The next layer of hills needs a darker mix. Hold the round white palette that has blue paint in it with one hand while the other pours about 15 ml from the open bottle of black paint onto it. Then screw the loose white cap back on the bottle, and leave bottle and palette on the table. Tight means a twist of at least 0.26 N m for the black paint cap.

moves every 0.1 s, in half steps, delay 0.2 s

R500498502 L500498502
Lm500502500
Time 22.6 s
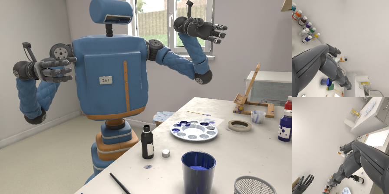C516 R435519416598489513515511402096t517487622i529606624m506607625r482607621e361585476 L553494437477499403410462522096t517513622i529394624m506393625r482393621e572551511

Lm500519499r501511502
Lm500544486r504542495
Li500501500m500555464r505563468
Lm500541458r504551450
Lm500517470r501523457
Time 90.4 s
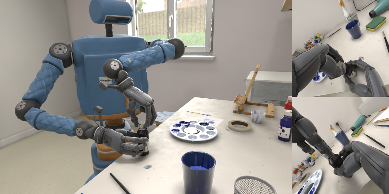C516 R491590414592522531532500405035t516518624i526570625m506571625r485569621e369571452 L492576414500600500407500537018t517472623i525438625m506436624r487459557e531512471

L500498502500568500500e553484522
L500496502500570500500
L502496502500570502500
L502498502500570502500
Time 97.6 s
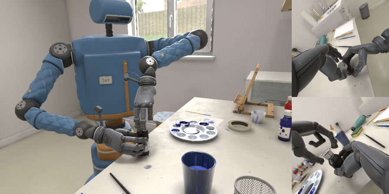C516 R491590413592522531532500405035t515518624i526569625m506571625r485569621e369570452 L493576414500600500511500599044t517484623i526423625m506422625r487460566e557505484

hold
L500498502
hold
hold
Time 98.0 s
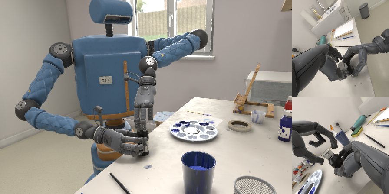C516 R491590413592522531532500405035t516518624i526570625m506571625r485569621e369570452 L493576414500600500511500599044t517484623i526423625m506422625r487460566e556505484

L499500504t500499500i500502500m500502500
Lt500496500i500505500m500505500
Lm500505500
L502498502t500496500i500505500m500505500
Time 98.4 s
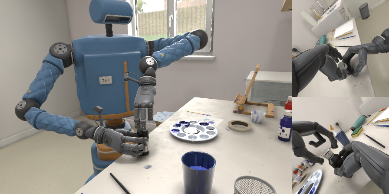C516 R491590413592522531532500405035t516518624i526570625m506571625r485569621e369570452 L492576414500600500511500599041t517482623i526425625m506425625r487460566e556505484

Lt500496500i500505500m500505500
Lt500496500i500505500m500505500
Lt500496500i500505500m500505500
Lt500496500i500505500m500505500
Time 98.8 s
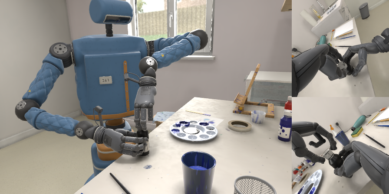C516 R491590413592522531532500405035t516518624i526570625m506571625r485569621e369570452 L493576414500600500511500599031t517478623i526430625m506430625r487460566e557505484

Lt500501500i499505500m500505500
Li499505500m500505500
Li500500499m500505500
L500498502500502500500m500505500
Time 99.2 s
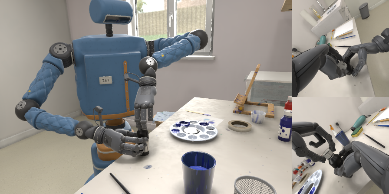C516 R491590414592522531532500405035t516518624i526570625m506571625r485569621e369570452 L493576414500600500511500599024t517478624i525436625m506437625r487460566e557505484

L500498502500508500500i500499500m500506500
L500496502500514500500t500492498i500504499m500503498
L499498504500520500500t501481496i499510498m500507496r500500497
Rt504530492r500498500 L499498504500522500500t502476494i499512497m500509495
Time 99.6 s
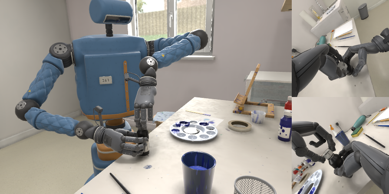C516 R491590414592522531532500405035t516518624i526570625m506571625r485569621e369570452 L493576414500600500515500599024t517478624i525435625m506441626r487460566e557505484

L500498502500520500500t502474492i499513496m500511494r500500497
L500498502500518500500t502472490i499516494m500513493r500500497e502496502
Lt502469488i499518493m500515492r500500497
Lt502466486i498520492m500516491r500500497
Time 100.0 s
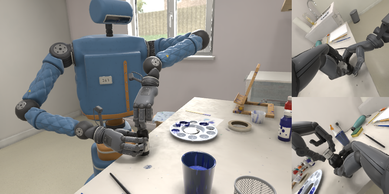C516 R491590414592523531532500405035t516518624i526570625m506570625r485569621e369570452 L493576414500600500532500595019t518474623i525436625m506441624r487460563e559505485

Lt502465485i498521492m500517491r500500497
L500496502500502500500
Lr500499498
hold
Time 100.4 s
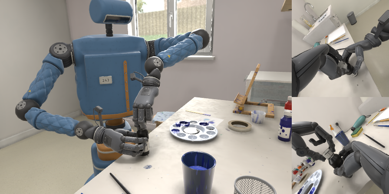C516 R491590414592523531532500405035t516518624i526570625m506570625r485569621e369570452 L493576414500600501533500594018t518473623i525436625m506442624r487460559e559504485

hold
L498496502498510500500r500499499
L498496502498522500500
L500496502500526500500
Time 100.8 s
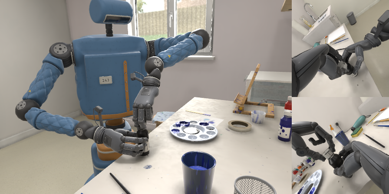C516 R491590413592522531532500405035t517518624i526570625m506570625r485569621e369570452 L493576414500600500536500593018t519473623i525436625m506442624r487458558e559504486

L500496502500524500500
L499496504500516500500
L497496504t498465485i498523491m500515492r500499499
hold
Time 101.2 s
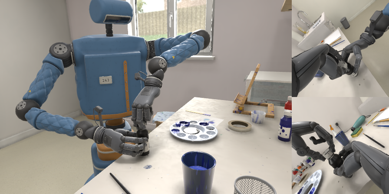C516 R491590413593522530531500405035t517518624i526569625m506570625r485569621e369571453 L493576414500600500550500587017t521473623i525435625m506443624r487458557e560505486

hold
hold
Lt496465485
hold
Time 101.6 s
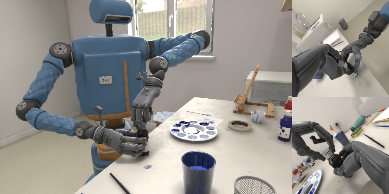C516 R491590413593522530531500405035t517518624i526569625m506570625r485569621e369571453 L493576414500600500550500587017t521473623i525436625m506443624r486457556e560505486

L497496506
hold
hold
hold
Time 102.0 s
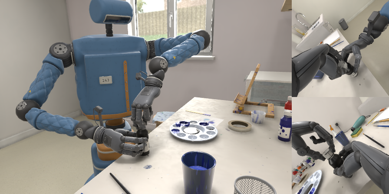C516 R491590414593522530531500405035t516517624i526569625m506570625r485569621e369571453 L493576414500600500550500586016t515472623i525435625m506443624r486457556e560505486

hold
Lt503467486i498523490m500513492
hold
L499496504500508500500
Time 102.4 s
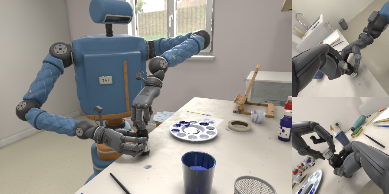C516 R491590414593522530531500405035t516517624i526569625m506570625r485569621e369571453 L493576414500600500550500586016t515472622i525436625m506443624r486457556e560505486

L499496504500512500500
L499496504500512500500
L497496504500512500500
Lt503467486i498524490m500512494
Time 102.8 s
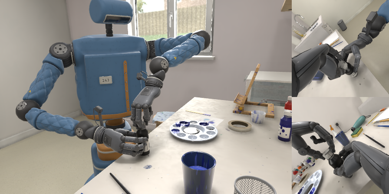C516 R491590414593522530531500405035t516517624i525569625m506570625r485569621e369571453 L493576415500600500554500584016t515472623i525435625m506444623r486457556e560506486

hold
hold
hold
hold
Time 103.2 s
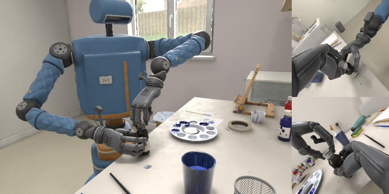C516 R491590414593522530531500405035t516517624i525569625m506570625r485569621e369571453 L493576414500600500557500582016t516472623i525435625m506444623r486457556e560506486

L497496504500508500500
L497496504500514500500
L499496504500516500500e498504498
L499496504500516502500
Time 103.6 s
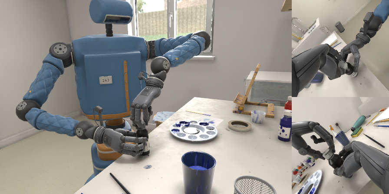C516 R491590414593522530531500405035t516517624i525569625m506570625r485569621e369571453 L492576414500600500560500580016t516472623i525435625m506444623r486457556e560507486

L497496504
Rt502531492m500492498r500498500 L497496504500504500500
Lm500510495
hold
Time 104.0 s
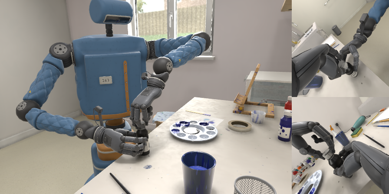C516 R491590413593522530531500405035t516517624i525568625m506569624r485568621e369571453 L493576414499600500565500576016t517472623i525435625m506445623r486457556e561507486

hold
hold
L497496504500504500500
L497496504500510500500
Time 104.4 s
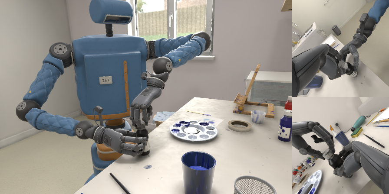C516 R491590413593522530531500405035t516517624i525568625m506569625r486568621e369571453 L493576414500600500565500576016t517472623i525435625m506445623r486457556e560507486

L497496504500516500500
L499496504500518500500
L499496506500518500500
Lt505466486i497530488m500505499
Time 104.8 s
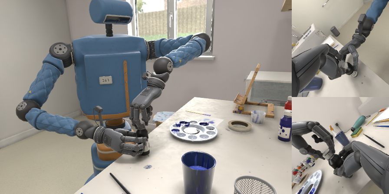C516 R491590414593522530531500405035t516516624i525568625m506569625r486568621e369571453 L493576414500600500570500571013t516471622i525435625m506448622r486457556e561509486

hold
Lt506466486i497531487
L497498504
hold
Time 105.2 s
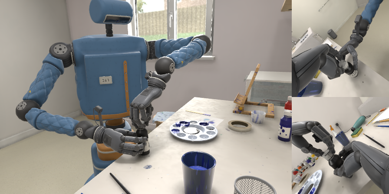C516 R491590414593522530531500405035t515516624i525568625m506569625r486568621e369571453 L493576414500600500574500567010t514469622i525434626m506451622r486457556e561510486

hold
Lt506467486i498529488m500503499
Rt504532492i499485496m500493498r500497499 Lt502484495i499516495m500501499
Lt499500500i500501500m500500499
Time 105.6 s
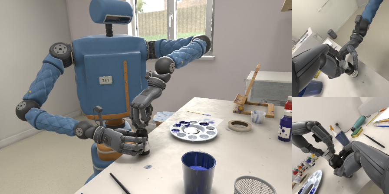C516 R491590414593522530531500405035t515516624i525568625m506569625r486568621e369571453 L493576414500600500574500567010t515469622i525434626m506451622r486457556e561510486

Lt500501500i500499500m500499500
L497500506500502500500t500501499i500498500m500498500
Lt500501499i500498499m500497500
Lt500502499i500497499m500496500
